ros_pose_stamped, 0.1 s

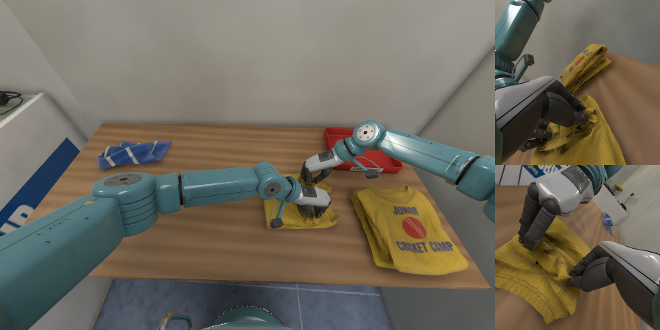R 514 -209 45, 0 0 -100, 9 100 0, 0, tips 15 37 125, 22 51 126, 6 50 126. L 403 -198 44, 2 -26 -96, -8 96 -26, 0, tips 14 -36 126, 21 -50 126, 5 -52 126. Base. Head 0 50. Camera 138 0 581, 64 0 -77, 0 -100 0
right_pose: {position: {x: 0.5143, y: -0.2091, z: 0.0448}, orientation: {x: 0.045, y: 0.999, z: 0.001, w: 0.001}}
right_gripper: {position: 0.0000}
right_thumb: {thumb_x: 0.0150, thumb_y: 0.0375, thumb_z: 0.1253}
right_index: {index_x: 0.0215, index_y: 0.0507, index_z: 0.1258}
right_middle: {middle_x: 0.0057, middle_y: 0.0498, middle_z: 0.1262}
left_pose: {position: {x: 0.4027, y: -0.1975, z: 0.0440}, orientation: {x: -0.043, y: 0.990, z: -0.133, w: 0.003}}
left_gripper: {position: 0.0004}
left_thumb: {thumb_x: 0.0145, thumb_y: -0.0356, thumb_z: 0.1256}
left_index: {index_x: 0.0213, index_y: -0.0505, index_z: 0.1257}
left_middle: {middle_x: 0.0047, middle_y: -0.0516, middle_z: 0.1256}
base: {forward: 0.0000, left: 0.0000, turn_left: 0.000}
head: {pan: 0.000, tilt: 0.873}

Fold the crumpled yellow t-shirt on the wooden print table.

right_pose: {position: {x: 0.5133, y: -0.2101, z: 0.0447}, orientation: {x: 0.045, y: 0.999, z: 0.001, w: 0.002}}
right_thumb: {thumb_x: 0.0196, thumb_y: 0.0772, thumb_z: 0.1044}
right_index: {index_x: 0.0181, index_y: 0.0233, index_z: 0.1112}
right_middle: {middle_x: 0.0048, middle_y: 0.0359, middle_z: 0.1182}
left_pose: {position: {x: 0.4026, y: -0.1987, z: 0.0439}, orientation: {x: -0.043, y: 0.990, z: -0.134, w: 0.003}}
left_gripper: {position: 0.0000}
left_thumb: {thumb_x: 0.0204, thumb_y: -0.0763, thumb_z: 0.1047}
left_index: {index_x: 0.0181, index_y: -0.0244, index_z: 0.1117}
left_middle: {middle_x: 0.0049, middle_y: -0.0386, middle_z: 0.1184}
